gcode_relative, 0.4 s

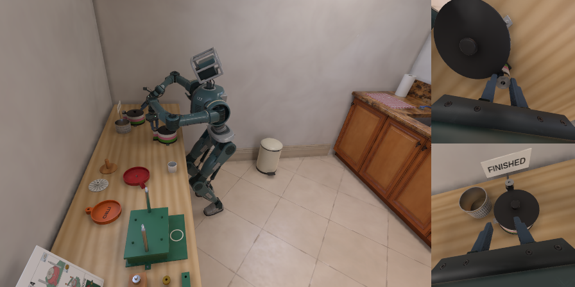R 471 -322 949, 68 -16 -71, -22 -98 0, 46. L 425 -45 903, -1 -1 -100, 91 42 -1, 27. Base. Camera 650 1483 1769, -36 -76 -55, -92 39 7

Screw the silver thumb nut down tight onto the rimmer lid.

T2 G91 G1 X0.0 Y0.0 Z0.0 A0.0 B-0.1 C2.1 S41.0
